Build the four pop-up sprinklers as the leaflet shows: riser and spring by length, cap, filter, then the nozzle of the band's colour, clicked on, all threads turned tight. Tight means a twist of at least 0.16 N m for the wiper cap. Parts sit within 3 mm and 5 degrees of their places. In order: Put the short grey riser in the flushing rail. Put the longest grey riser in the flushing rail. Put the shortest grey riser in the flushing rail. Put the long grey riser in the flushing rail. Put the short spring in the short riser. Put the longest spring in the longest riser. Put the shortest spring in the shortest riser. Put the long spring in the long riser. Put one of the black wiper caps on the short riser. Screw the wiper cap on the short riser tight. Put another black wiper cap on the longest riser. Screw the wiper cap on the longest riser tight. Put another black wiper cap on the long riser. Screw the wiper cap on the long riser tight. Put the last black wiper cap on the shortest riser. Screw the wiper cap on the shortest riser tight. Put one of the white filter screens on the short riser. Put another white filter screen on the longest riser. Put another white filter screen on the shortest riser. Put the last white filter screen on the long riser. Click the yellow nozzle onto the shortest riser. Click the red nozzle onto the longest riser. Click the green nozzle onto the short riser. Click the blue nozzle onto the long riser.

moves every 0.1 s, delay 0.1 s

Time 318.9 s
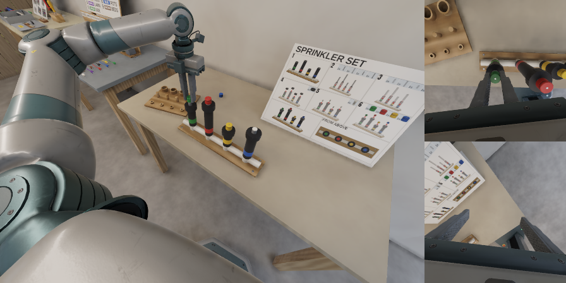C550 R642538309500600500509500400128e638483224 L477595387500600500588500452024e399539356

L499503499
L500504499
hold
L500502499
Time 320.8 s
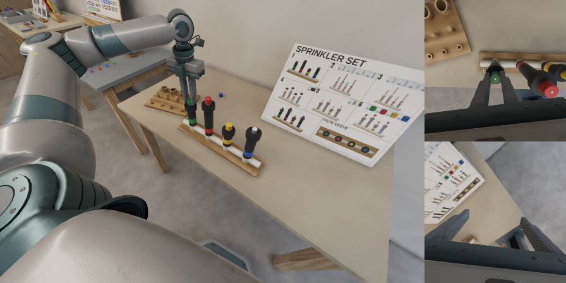C550 R642538309500600500509500400128e638483224 L477598388500600500588500452024e398541356

hold
L500498499
hold
hold
L500498499500500500518
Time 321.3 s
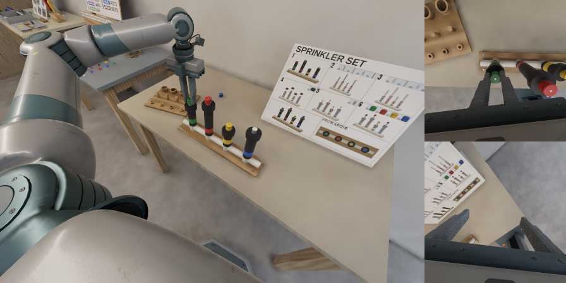C550 R642538308500600500509500400128e638483224 L477598388500600500588500452024e399540356

hold
hold
hold
L500499499
L500491499e503493501
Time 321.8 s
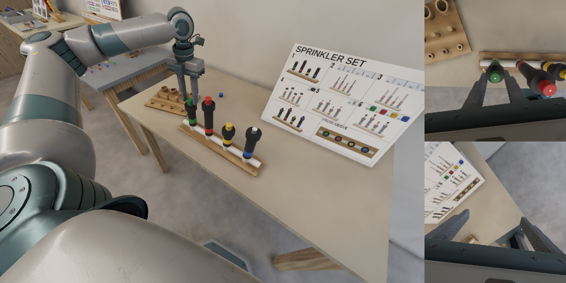C550 R642538308500600500509500400128e638483224 L477597388500600500588500452042e399540356

L500480499
L505477502
L512482506
L525495514
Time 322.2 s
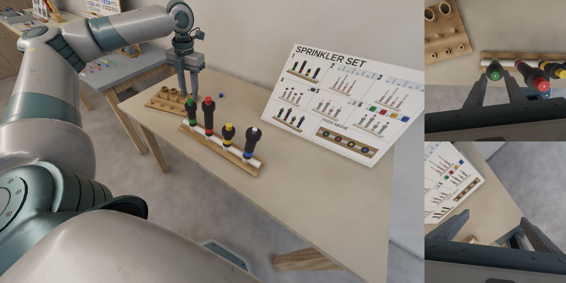C550 R642538309500600500509500400128e638484224 L478592388500600500588500452042e399538357

L537506523
L545517528
L548525530
L547532529e551510517
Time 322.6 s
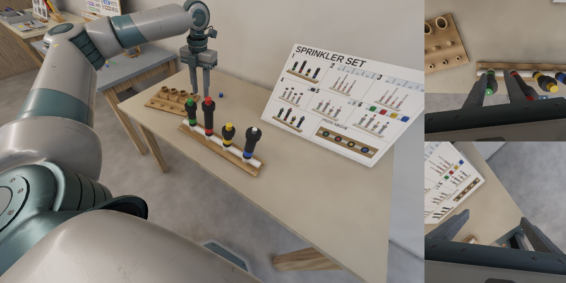C550 R642538309500600500509500400128e638484224 L490595396500600499588500452042e411537362

L545537528
L539543524
L532548520
L522546514
